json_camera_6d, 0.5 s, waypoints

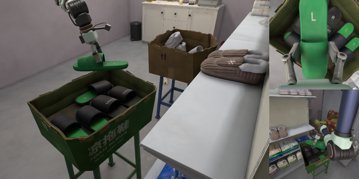R -168 -154 931, 32 83 45, 2 47 -88, 70. Base. Camera 1306, -2 -85 -52
{"arm": {"position": [-0.168, -0.154, 0.931], "rotation": [0.947, -0.293, -0.134, 0.020, 0.467, -0.884], "gripper": 0.070}, "base": [0.000, 0.000, 0.000]}

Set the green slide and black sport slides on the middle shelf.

{"arm": {"position": [-0.177, -0.167, 0.909], "rotation": [0.794, 0.028, -0.607, -0.556, 0.438, -0.707], "gripper": 0.062}, "base": [0.000, 0.000, 0.000]}
